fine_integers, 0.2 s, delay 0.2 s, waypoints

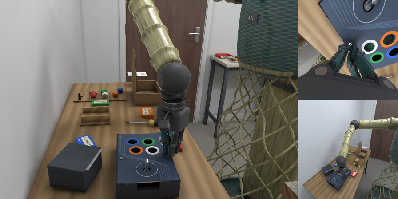R 604 202 81, -6 -4 -100, 50 -87 1, 7. Base. Camera 894 747 495, -33 -86 -38, -94 35 3
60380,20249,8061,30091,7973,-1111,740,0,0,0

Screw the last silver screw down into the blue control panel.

60279,21585,8034,31064,-4817,-1046,39,36,0,-10
